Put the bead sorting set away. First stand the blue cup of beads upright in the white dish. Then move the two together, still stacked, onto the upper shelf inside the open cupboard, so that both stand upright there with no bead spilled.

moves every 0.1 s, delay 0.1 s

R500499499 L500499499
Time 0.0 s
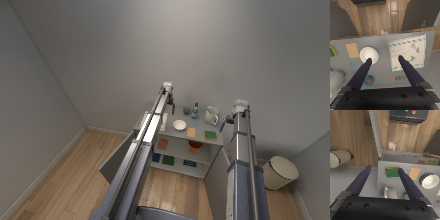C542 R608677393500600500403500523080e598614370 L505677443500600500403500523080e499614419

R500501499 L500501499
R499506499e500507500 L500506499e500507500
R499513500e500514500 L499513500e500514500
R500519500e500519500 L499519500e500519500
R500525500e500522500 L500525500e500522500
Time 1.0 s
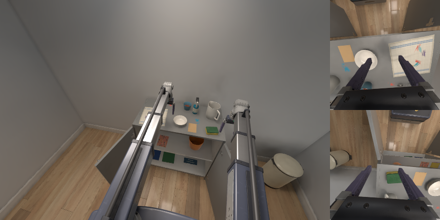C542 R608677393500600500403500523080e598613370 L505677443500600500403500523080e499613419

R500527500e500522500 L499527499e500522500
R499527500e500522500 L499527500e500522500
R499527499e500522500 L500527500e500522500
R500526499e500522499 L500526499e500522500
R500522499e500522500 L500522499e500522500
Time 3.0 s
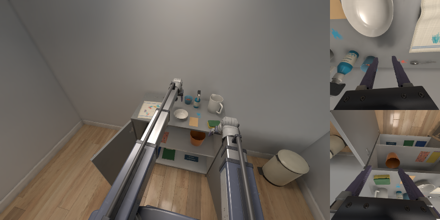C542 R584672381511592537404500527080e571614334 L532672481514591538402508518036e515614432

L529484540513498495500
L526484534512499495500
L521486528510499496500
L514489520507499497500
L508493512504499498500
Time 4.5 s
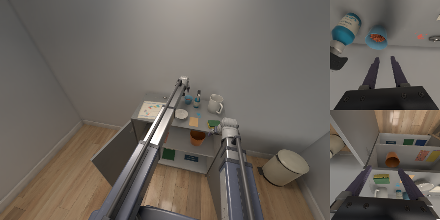C542 R584672380511592538404500527080e570614332 L547664502521579558402513517033e526614442

R500501499 L500501500
R500507499e500508500 L500507500e500508501
R500515500e500516500 L500515500e500516500
R500523500e501521502 L500522499e500521501
R499527499e501522504 L499527499e501522503
R499528499e501523503 L499527499e501523503
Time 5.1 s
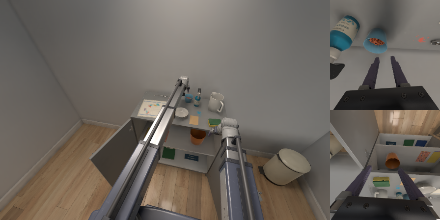C542 R584672380511592538404500527080e570615332 L548664502520579558402513517033e526615442

R500526500e501522501 L500524500e500522501
R500523500e500522500 L500522499e500522500
R500519499e499522496 L500517499e499522497
R499510499e499513497 L500509499e499513497
hold
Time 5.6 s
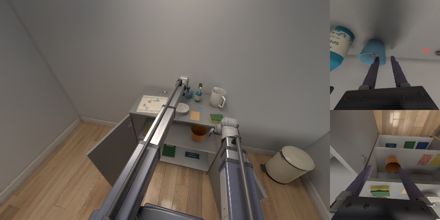C542 R584672380511592538404500527080e570614332 L547664502520579558402513517033e526614442

hold
hold
hold
L499498500500500500467
hold
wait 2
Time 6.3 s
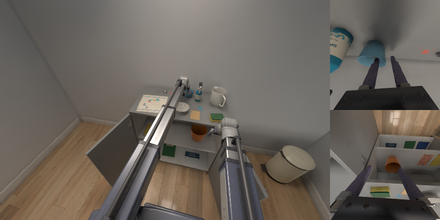C542 R583672380511592538404500527080e570614332 L547664502521579558402513517033e526614442

hold
hold
hold
hold
hold
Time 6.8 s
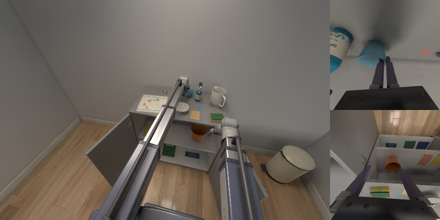C542 R583672380511592538404500527080e570614332 L547664502520579558402513517006e526614442

hold
hold
hold
hold
R500497499 L500496499
